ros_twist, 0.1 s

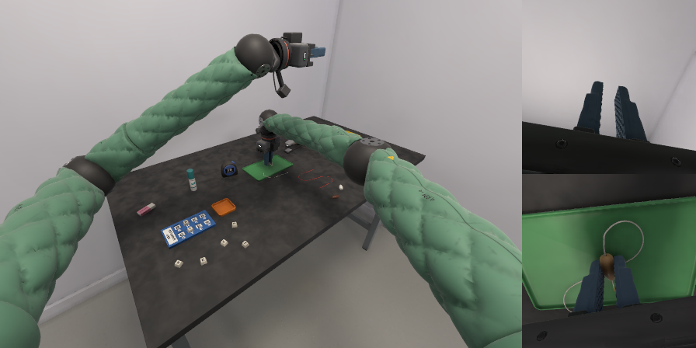R 1052 24 849, -1 0 -100, 76 -65 0, 13. L 835 -106 1331, 64 -77 0, 77 64 0, 16. Camera 156 7 1387, 83 5 -56, 6 -100 0

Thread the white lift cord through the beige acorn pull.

right_twist: {linear: {x: 0.023, y: 0.014, z: -0.013}, angular: {x: 0.01, y: -0.05, z: 0.02}}
right_gripper: {position: 0.000}
left_twist: {linear: {x: 0.000, y: 0.001, z: 0.000}, angular: {x: 0.00, y: 0.00, z: 0.00}}
left_gripper: {position: 0.016}
